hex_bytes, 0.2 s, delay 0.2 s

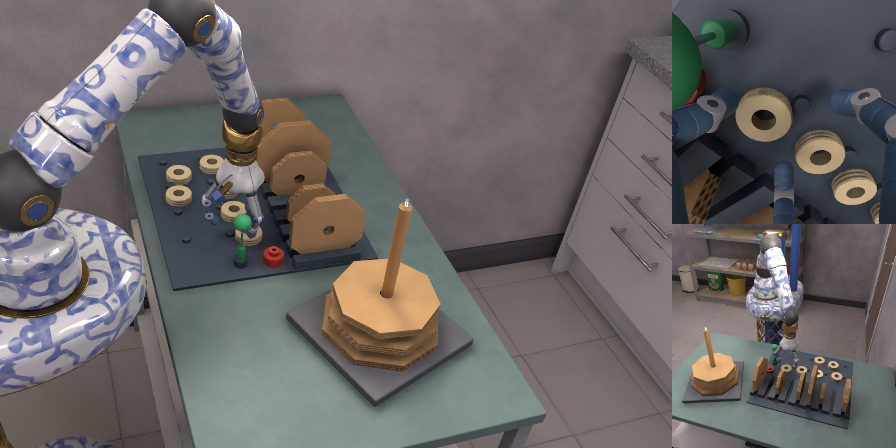R -80 1030 1247, 0 100 0, -61 0 79, 77, tips 0 -47 147, 40 23 147, -40 23 147. Base. Camera 1091, 7 63 77, 99 -11 0

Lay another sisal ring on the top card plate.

8078088818018097FE91A8007F97F47E67F17F481A7EC7F4800800800
